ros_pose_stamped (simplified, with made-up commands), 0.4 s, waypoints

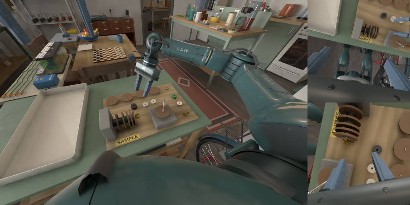R 482 -116 159, -18 41 -89, 92 39 -1, 51. L 413 60 423, 0 0 -100, 0 -100 0, 110. Base. Head -22 46. Camera 104 -29 484, 64 -25 -73, -37 -93 0
right_pose: {position: {x: 0.4823, y: -0.1156, z: 0.1591}, orientation: {x: -0.540, y: -0.809, z: -0.125, w: 0.196}}
right_gripper: {position: 0.0515}
left_pose: {position: {x: 0.4127, y: 0.0595, z: 0.4235}, orientation: {x: -1.000, y: -0.001, z: 0.000, w: 0.000}}
left_gripper: {position: 0.1100}
base: {forward: 0.0000, left: 0.0000, turn_left: 0.000}
head: {pan: -0.377, tilt: 0.811}

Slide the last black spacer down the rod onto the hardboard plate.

right_pose: {position: {x: 0.5253, y: -0.0726, z: 0.0679}, orientation: {x: -0.543, y: -0.806, z: -0.130, w: 0.196}}
right_gripper: {position: 0.0438}
left_pose: {position: {x: 0.4125, y: 0.0595, z: 0.4237}, orientation: {x: -1.000, y: -0.001, z: 0.000, w: 0.000}}
head: {pan: -0.377, tilt: 0.810}
